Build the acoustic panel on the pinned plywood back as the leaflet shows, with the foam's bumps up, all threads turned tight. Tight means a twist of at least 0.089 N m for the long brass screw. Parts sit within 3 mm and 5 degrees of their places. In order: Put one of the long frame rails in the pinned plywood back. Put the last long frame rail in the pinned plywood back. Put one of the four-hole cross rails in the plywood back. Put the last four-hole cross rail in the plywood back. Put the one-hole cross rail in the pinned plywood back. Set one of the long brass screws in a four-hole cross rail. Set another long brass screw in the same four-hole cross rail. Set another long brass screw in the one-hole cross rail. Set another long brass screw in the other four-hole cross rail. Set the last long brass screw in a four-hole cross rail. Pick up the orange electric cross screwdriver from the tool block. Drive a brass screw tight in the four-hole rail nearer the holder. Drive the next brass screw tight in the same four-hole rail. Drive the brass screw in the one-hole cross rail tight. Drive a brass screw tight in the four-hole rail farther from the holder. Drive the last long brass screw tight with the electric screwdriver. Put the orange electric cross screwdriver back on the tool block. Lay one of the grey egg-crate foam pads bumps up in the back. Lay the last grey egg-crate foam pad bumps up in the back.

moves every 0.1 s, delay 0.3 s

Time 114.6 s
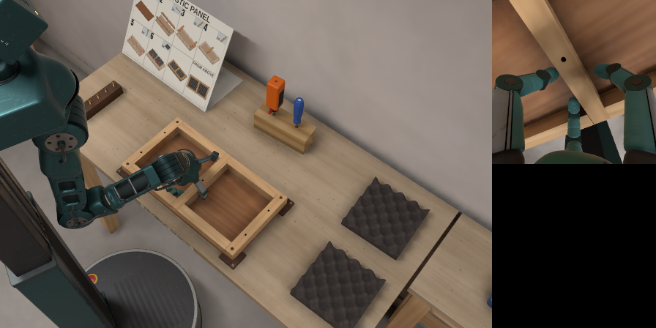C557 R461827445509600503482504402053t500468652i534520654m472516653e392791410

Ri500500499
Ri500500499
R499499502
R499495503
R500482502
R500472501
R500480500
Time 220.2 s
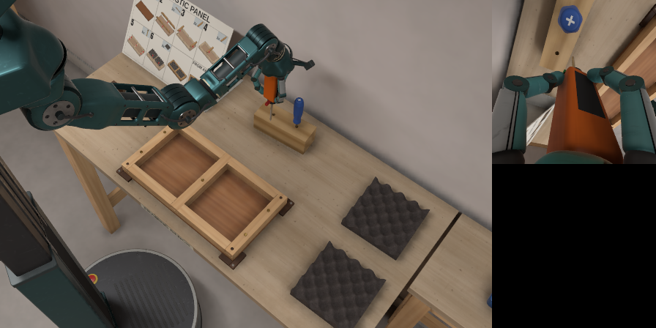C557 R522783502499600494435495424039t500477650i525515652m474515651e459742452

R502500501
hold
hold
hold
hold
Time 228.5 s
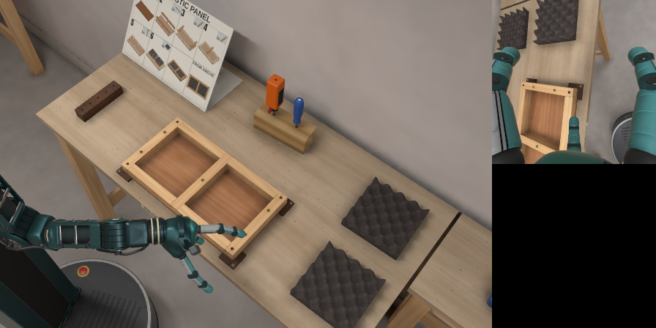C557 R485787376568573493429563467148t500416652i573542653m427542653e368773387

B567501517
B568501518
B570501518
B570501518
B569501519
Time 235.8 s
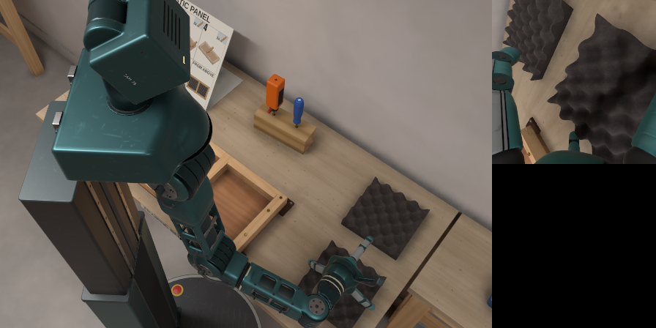C557 R571821382542575551453566442148t500416652i596556637m405555638e481772370

R473485526499483501500
R472488528500481500500
R473488528500481500500
R472488528500481501500
R471487528500481501500
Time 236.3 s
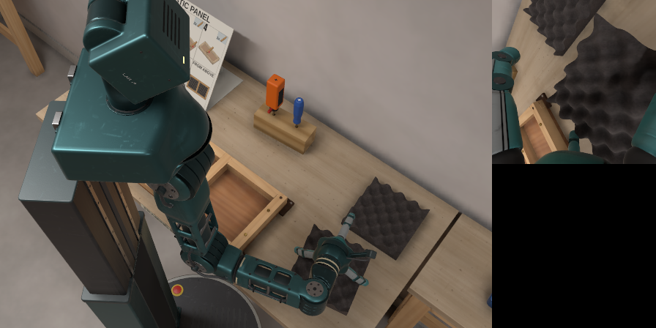C557 R560810393529576558467565431148t500416652i596555637m406554639e477772373

R471487528500481501500
R471487529501481501500
R468489530501481501500
R464491531501481501500
R461495532501481501500
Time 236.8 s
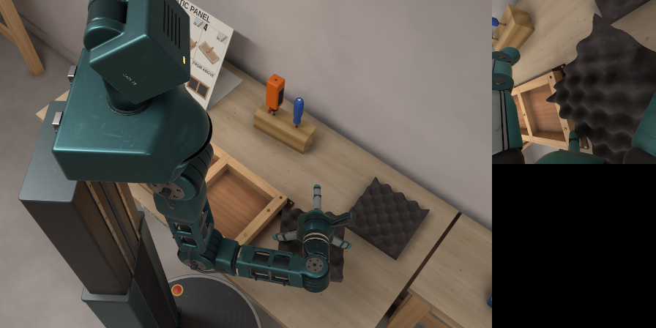C557 R544803409506577563493564423148t500416652i595555638m407554639e475773374

R459497533502482500500
R458499531502482500500
R457501529501482500500
R455502525501482501500
R455501521501482501500
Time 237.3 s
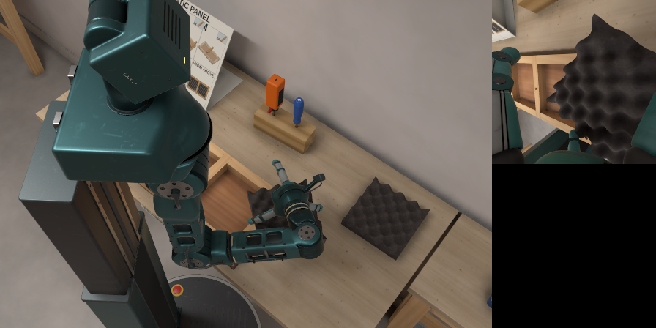C557 R522800426483576562520564426148t500416652i595555638m408553640e470773375

R455501517501481501500
R456501513501481501500
R458503510502482501500
R461505509502484501500
R470507507501488502500
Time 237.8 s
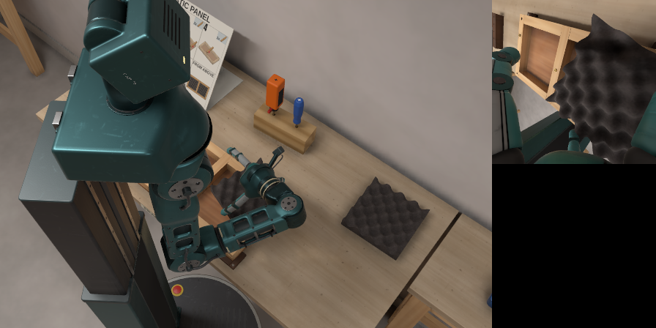C557 R497801438462576553544565437148t500416652i594554638m408553640e465772373

R481509504501492502500
R492506502
R498502501501499500500
hold
hold
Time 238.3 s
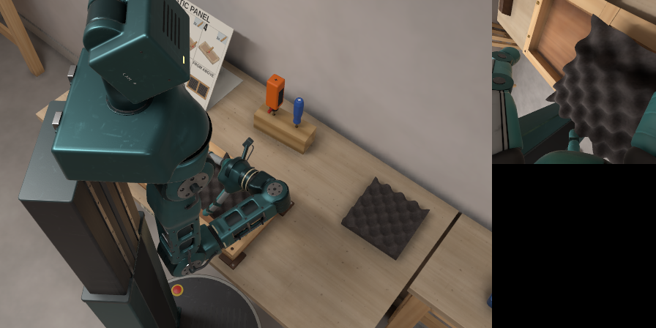C557 R480804441449574544556567450148t500416652i594554638m408553640e464772371

R499506501499500501500
R498513503498500501500
R499516503
R500515502
R502512499500499500500
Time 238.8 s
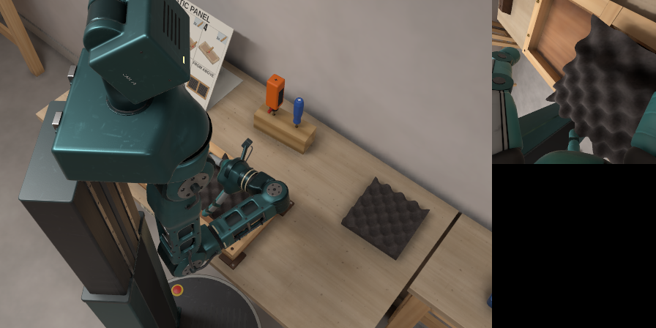C557 R480806442449574543555567450148t500416652i594554639m408553640e465772371

R504509496499499500500
R503509497497500498500
R499510501496500495500
R497510503496500495500
R497508503497500496500
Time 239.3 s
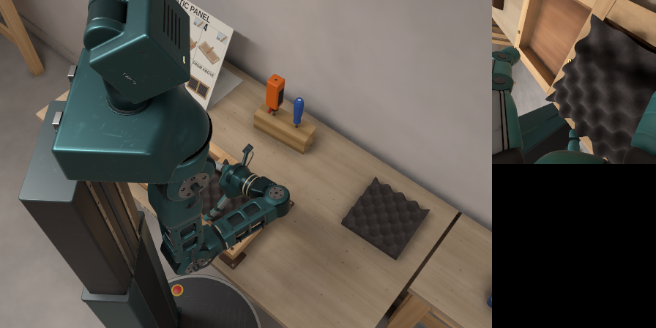C557 R481813442448575542556566450148t500416652i594554639m409553641e466772372

R498505502
R499501500
hold
hold
Ri505503496m494503495
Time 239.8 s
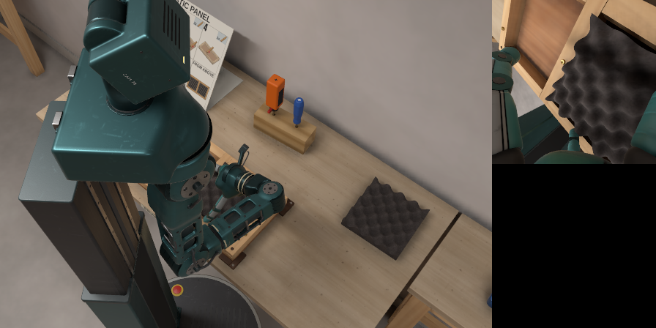C557 R480817443454580538560560447148t500416652i593554639m409553641e466772371

Ri507504494m492505493
Ri507504493m491505492
Ri503502497m496503496
Ri500500499
hold
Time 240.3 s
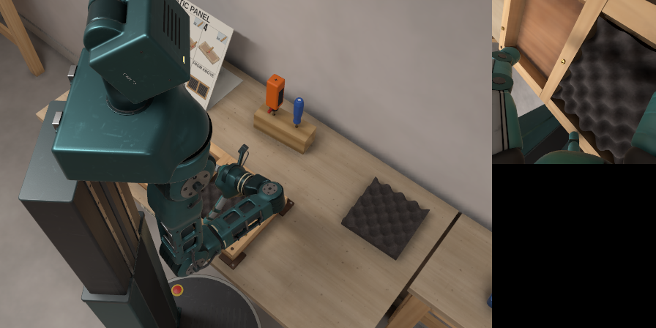C557 R479817443453580538560560447148t500416652i598557635m403556636e466772371

hold
Ri501501499
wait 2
R500491501
R501483501500500499500
R506480501503498492500
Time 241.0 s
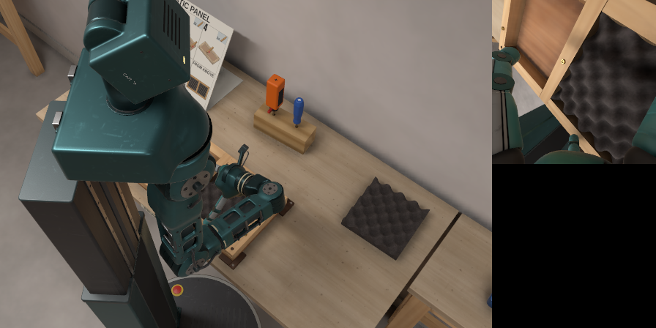C557 R479817443453580538560560447148t500416652i599557634m401557634e466772371

R513481502507495485500
R518486503510492480500
R521491504510491477500
R521493505509490475500
R521494505508490474500
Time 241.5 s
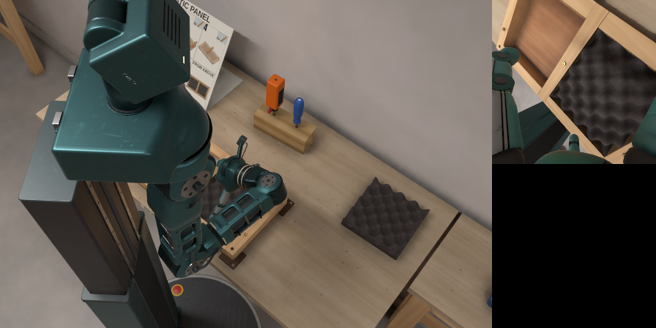C557 R484809444464584541571553454148t500416652i599557634m401557634e465772370

R522495505507490474500
R523496504506490475500
R526496504505489474500
R528496504503489474500
R531496505500489474500
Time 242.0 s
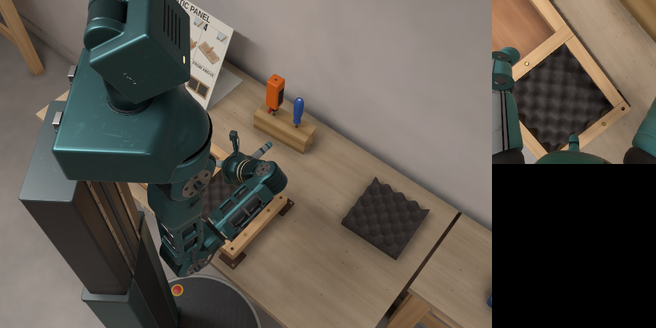C557 R497805446497586551595518476148t500416652i599557634m401557634e466772371

R533496505498488475500
R536496504496487476500
R540496504494486476500
R543497504492486477500
R542498504491487479500
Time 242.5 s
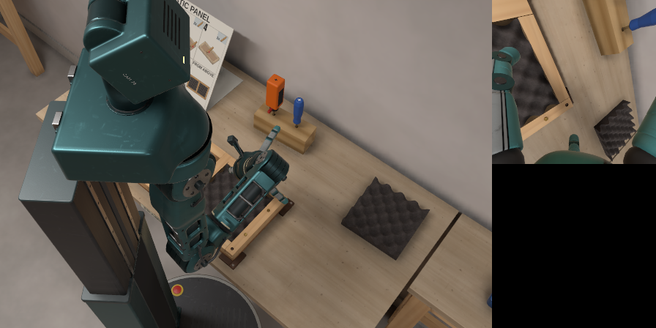C557 R514803449525579556596471499148t500416652i599557634m401557634e469773373

R526499502494492487500
R509500501
hold
hold
hold
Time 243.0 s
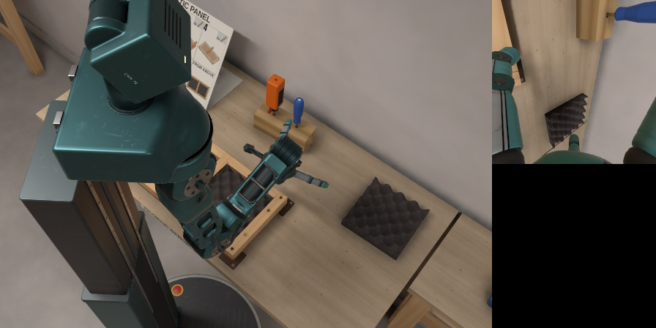C557 R533802450539575553579443523148t500416652i599557634m401557634e478772382

hold
R505500507501498500500
R511500515503496500500
R520500524505492500500
R529500530506489499500
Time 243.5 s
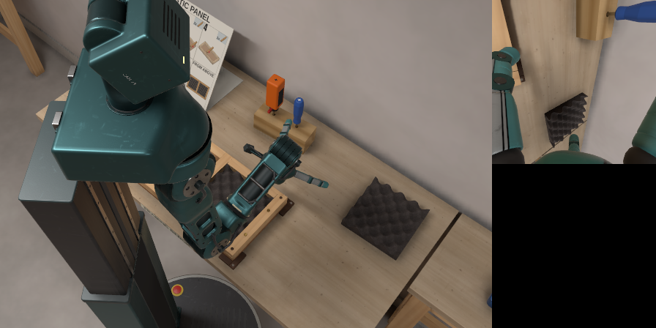C557 R533802450539575553578442523148t500416652i599557634m401557634e478772382

R538501529504486495500
R543502521500484491500
R542503503494484486500
R539504485489485482500
R535504473485487480500
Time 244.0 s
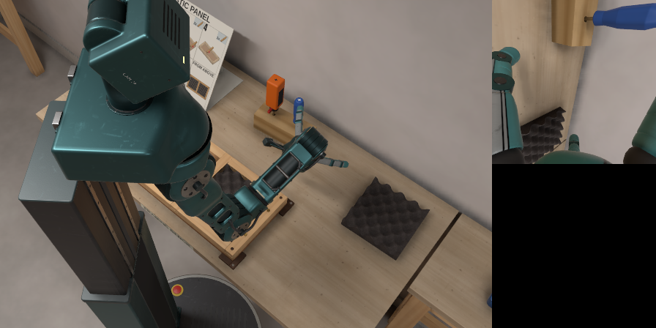C557 R548802464531569566570437534148t500416652i599557634m401557634e491769391

R533504470483488480500
R534506470484487481500
R538507473484485481500
R542508476485483482500
R545508479487482483500
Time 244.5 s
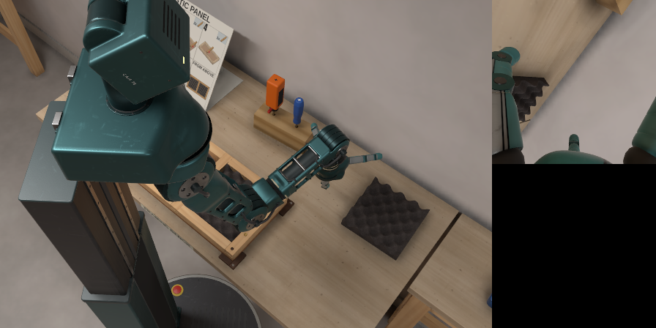C557 R569805454537573558533431565148t500416652i599557634m401557634e500765395

R547508480488481484500
R548508481488480484500
R545508483488481485500
R541508484489483486500
R532506487492487488500
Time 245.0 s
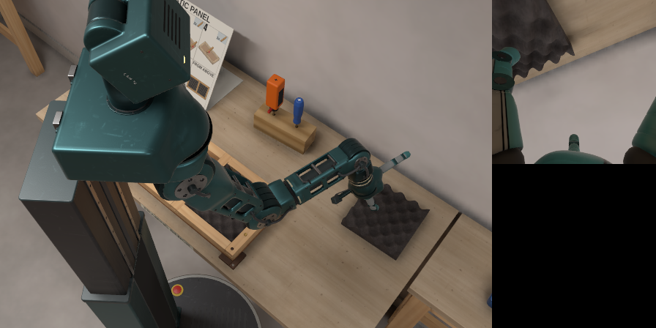C557 R593809442540574554487447584148t500416652i599557634m401557634e507762395

R521503491495491492500
R510501495497496495500
R503500499
hold
hold
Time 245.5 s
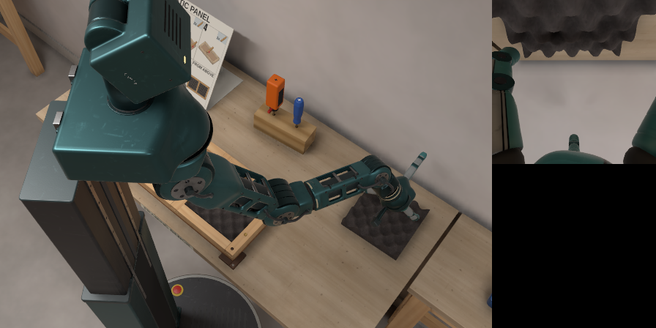C557 R610813435541574553456466583148t500416652i599557634m401557634e517757394

Rt500479488
Rt500478487
Rt500478486
Rt500484487
hold
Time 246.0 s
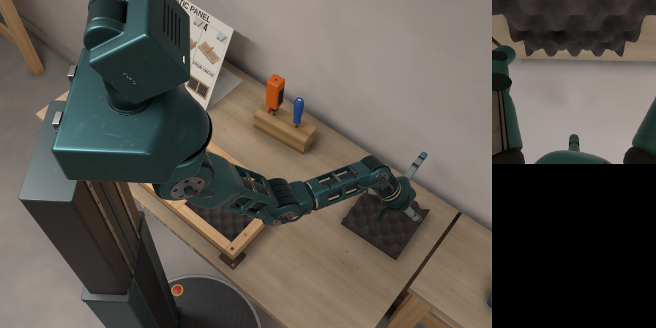C557 R611813435542574552456467583148t500405647i599557634m401557634e518756394

hold
hold
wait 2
R500506500
R500513500
R500519500
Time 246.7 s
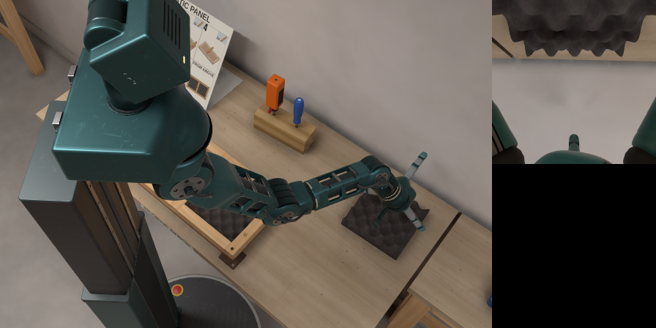C557 R611813435542574552456467583148t500385631i599557634m401557634e518757394

R499521500
R499518500
R500514500
R500507500
hold
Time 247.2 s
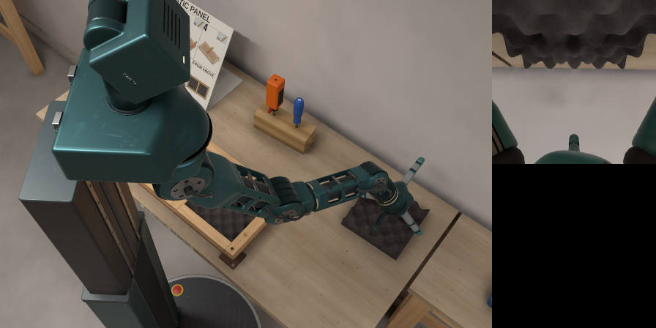C557 R610820435542574552456467583148t500385631i599557634m401557634e519755395

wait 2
Rt500504504
R500501500500500500500t500508508i496498504
Rt500509508i492495508
R500501500t500514510
Rt500515511
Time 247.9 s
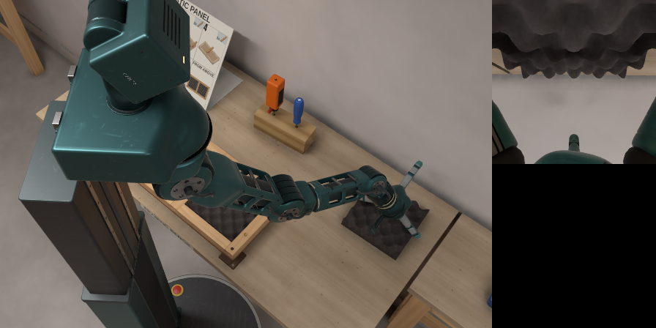C557 R610824435542574552456466583148t500385632i600558633m401557634e520754395

hold
Rt500510507i491495507
Rt500506504i490494508
Ri490494509
hold
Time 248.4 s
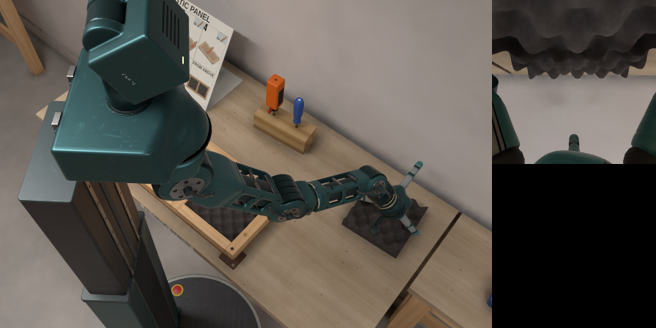C557 R610824434542574552456466583148t500393640i599557634m401557634e521754396

hold
R501492500
R499482501500499499500t500506504
R490473504499496499500t500508505i494496505
R477470507499493500500t500509506i495497505
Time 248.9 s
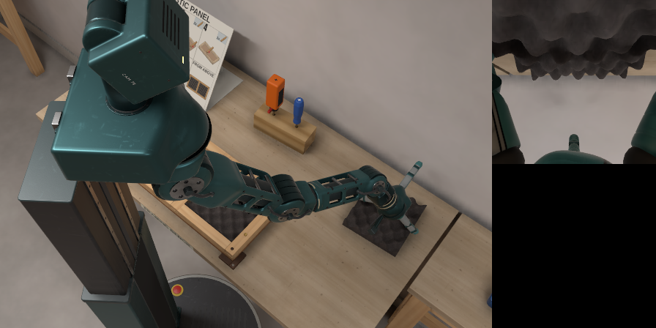C557 R610824435541575552456466583148t500397642i597556636m401557634e521754396

R463475510499489501500t500509506i495496505
R454484513499486501500i494495506
R450489514499484500500i492494507
R449492514500484500500
R449493514500484501500
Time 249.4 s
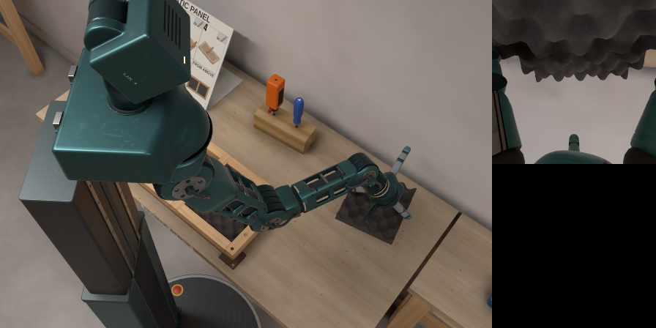C557 R598810438535576556446468578148t500402646i597556636m401557634e510761393

R449493514501484501500
R449493513501485501500
R448493512501486501500
R448493512502486501500
R448494512502487502500
